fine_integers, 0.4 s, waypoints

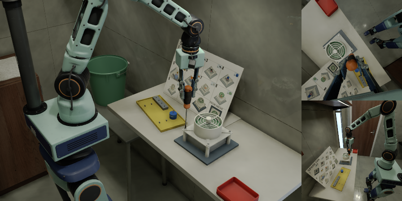R 438 -158 256, 1 0 -100, -92 38 0, 32. Base. Camera -381 -992 955, 51 67 -54, 80 -61 0
43759,-15777,25643,-17390,26082,-10,3246,0,0,0

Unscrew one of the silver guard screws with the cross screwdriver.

43727,-15757,26040,-6825,30598,-41,0,-24,12,-1
